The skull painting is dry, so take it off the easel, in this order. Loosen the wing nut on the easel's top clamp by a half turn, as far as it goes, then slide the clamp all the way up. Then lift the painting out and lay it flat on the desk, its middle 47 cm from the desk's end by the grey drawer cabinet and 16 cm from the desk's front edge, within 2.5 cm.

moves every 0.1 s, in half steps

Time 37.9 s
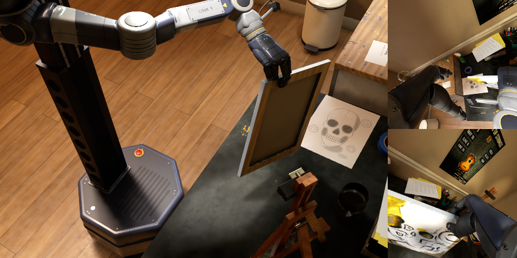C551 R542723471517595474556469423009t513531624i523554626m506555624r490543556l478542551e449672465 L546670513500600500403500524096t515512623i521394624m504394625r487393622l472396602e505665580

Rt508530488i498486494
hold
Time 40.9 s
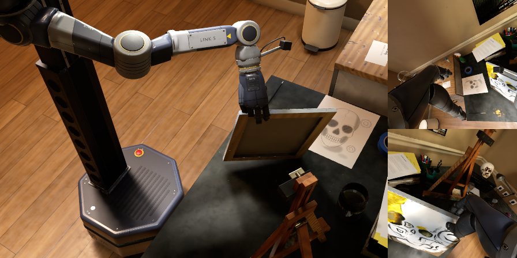C551 R528740454512599503501503400008t515532624i525555626m504555624r490543556l478542551e446679456 L546670513500600500403500524096t515512623i521394624m504394625r487393622l472396602e505665580

R469514473521530501500i496486494m501490495
R461518472521530499500
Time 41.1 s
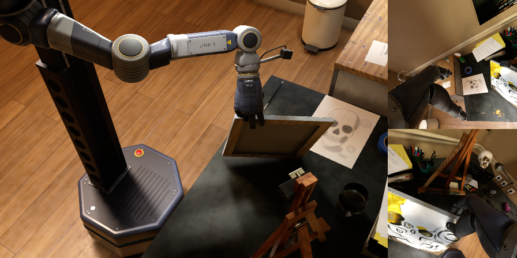C551 R525742452513599510489511401008t515532624i525554626m505555625r490543556l478542551e445680454 L546670513500600500403500524096t515512623i521394624m504394625r487393622l472396602e505665580

R456524475522530497500
R449530475521532494500e471522446
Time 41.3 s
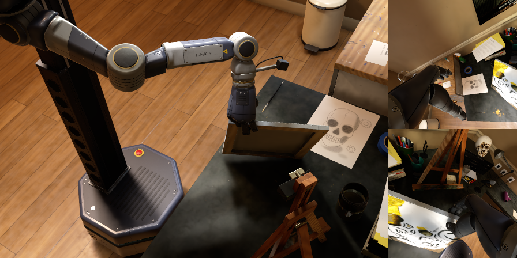C551 R520746449516597516478519404008t515532624i525554626m506556625r490543556l478542551e442683449 L546670513500600500403500524096t515512623i521394624m504394625r487393622l472396602e505665580

R440536478521532492500t505529488m499488494e460528436
R432544482521530492500
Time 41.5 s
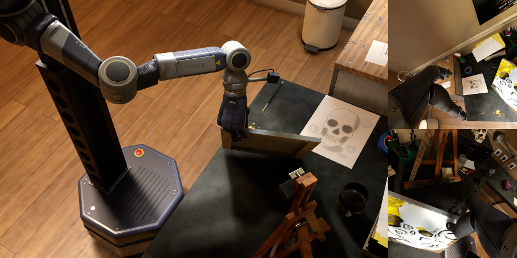C551 R514750447521595521468528409008t514532624i525554626m505556625r490543556l478542551e438686441 L546670513500600500403500524096t515512623i521394624m504394625r487393622l472396602e505665580

R425552486520530490500
R422560489519528487500
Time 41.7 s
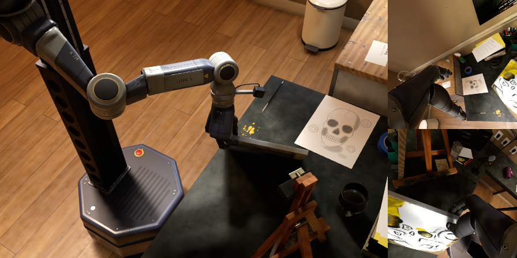C551 R506756446528593525459536416008t514532624i525554625m504556625r490543556l478542551e430692434 L546670513500600500403500524096t515512623i521394624m504394625r487393622l472396602e505665580

R420568493519528487500
R425578497517526487500e421564470
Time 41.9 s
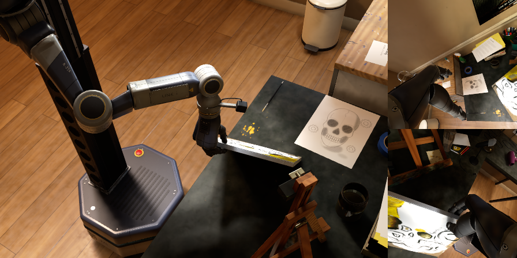C551 R500762446534590528454541421008t514532624i525554626m504556625r490543556l478542551e421700429 L546670513500600500403500524096t515512623i521394624m504394625r487393622l472396602e505665580

R434588502516522484500e421562483
R448596504512516483500e427562497
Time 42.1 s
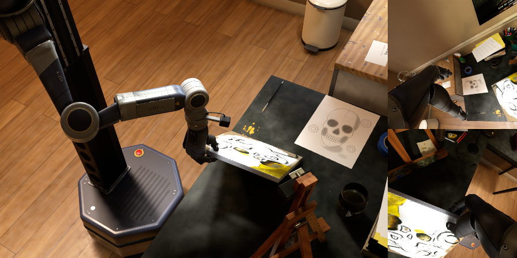C551 R492774446544585530450551430009t515532624i526555626m504556625r490543556l478542551e412706427 L546670512500600500403500524096t515512623i521394624m504394625r487393622l472396602e505665580

R460602501509512484500e437560511
R475604494509506484500t504527489i495483493m501488494e450550517
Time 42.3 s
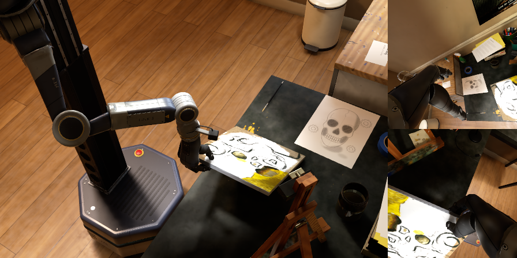C551 R488785446550580532451557434008t516533623i526557626m504556625r490543556l478542551e404713428 L546670512500600500403500524096t515512623i521394624m504394625r487393622l472396602e505665580

R486606485511502485500e465540522
R494606479513502487500e483532526
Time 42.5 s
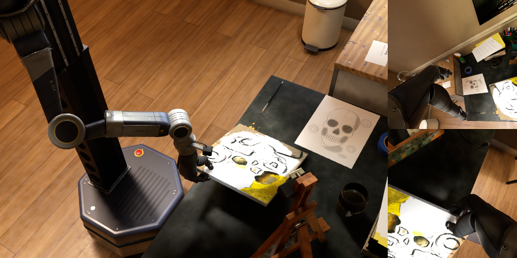C551 R488796444555575536455564437008t517533623i527557626m505555625r490543556l478542551e399718430 L546670512500600500403500524096t515512623i521394624m504394625r487393622l472396602e505665580

R498606480514502490500e503526530
R499594483515502492500
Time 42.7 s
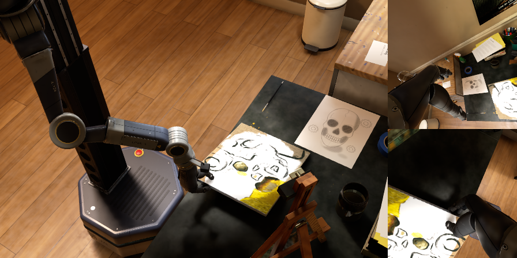C551 R488808442559570541457570443008t517533623i528557626m505555625r490543556l478542551e398721433 L546670512500600500403500524096t515512623i521394624m504394625r487393622l472396602e505665580

R498578487513502494500
R497560491508500496500
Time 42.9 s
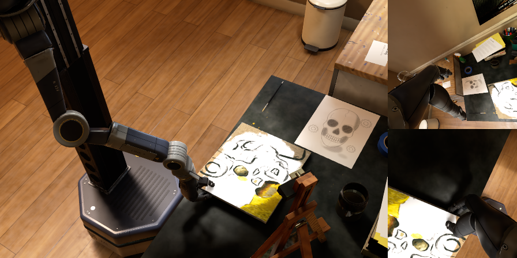C551 R488815441561565545459575447008t517533623i528558626m505555625r490543556l478542551e399723437 L546670512500600500403500524096t515512623i521394624m504394625r487393622l472396602e505665580

R496542494503500497500t502525490i492481492
R497522497500502500500i492480491
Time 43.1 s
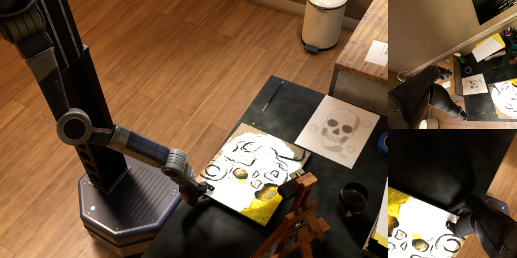C551 R488819441562563547461577449007t516534623i525557626m505554625r490543556l478542551e400724439 L546670512500600500403500524096t515512623i521394624m504394625r487393622l472396602e505665580

hold
hold
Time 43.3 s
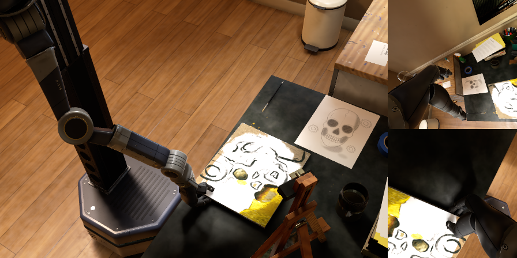C551 R488820440562563546460577449006t516534623i526556626m505554625r490543556l478542551e401724440 L546670513500600500403500524096t515512623i521394624m504394625r487393622l472396602e505665580

hold
hold
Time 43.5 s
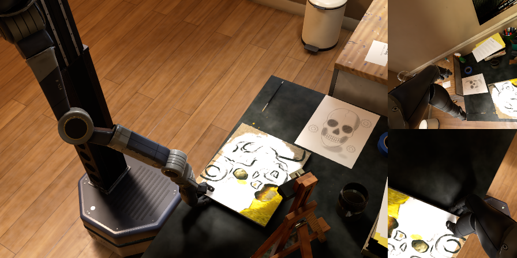C551 R488820440562563546460576449007t516534623i526557626m505554625r490543556l478542551e401724440 L546670513500600500403500524096t515512623i521394624m504394625r487393622l472396602e505665580

hold
R499500502
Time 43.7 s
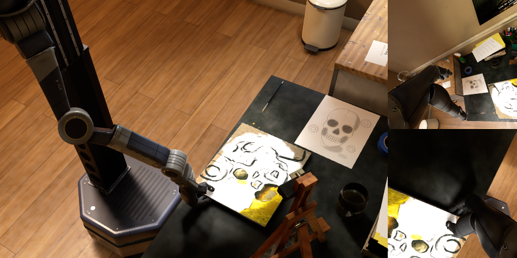C551 R488820440562563546460576449007t517533623i526557626m505555625r490543556l478542551e401724440 L546670512500600500403500524096t515512623i521394624m504394625r487393622l472396602e505665580

R501500503
Rt501525490i494481492m500489493
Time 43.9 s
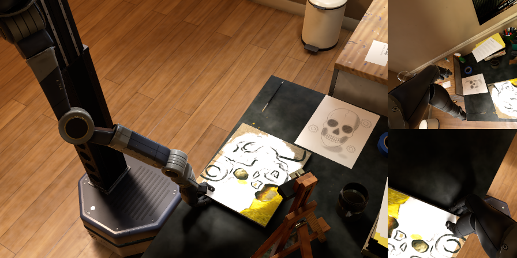C551 R488820441562563546460577449008t517533623i526558626m505555625r490543556l478542551e401724440 L546670512500600500403500524096t515512623i521394624m504394625r487393622l472396602e505665580

hold
Ri493480491
